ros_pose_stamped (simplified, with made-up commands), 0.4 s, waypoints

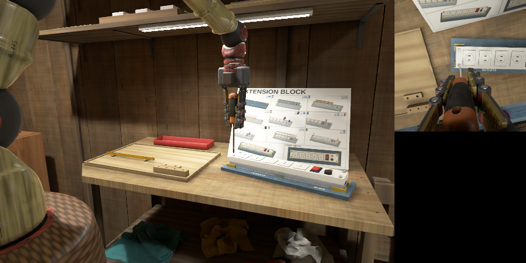R 694 -52 968, 1 0 -100, 10 -100 0, 27. Base. Camera -48 -530 1130, 74 64 -21, 65 -76 -2
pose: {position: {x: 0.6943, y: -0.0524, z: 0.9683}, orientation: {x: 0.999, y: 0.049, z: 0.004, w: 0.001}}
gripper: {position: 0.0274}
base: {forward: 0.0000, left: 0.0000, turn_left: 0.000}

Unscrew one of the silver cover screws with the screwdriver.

pose: {position: {x: 0.6984, y: -0.0492, z: 0.9572}, orientation: {x: 0.999, y: 0.049, z: 0.004, w: 0.001}}
gripper: {position: 0.0000}
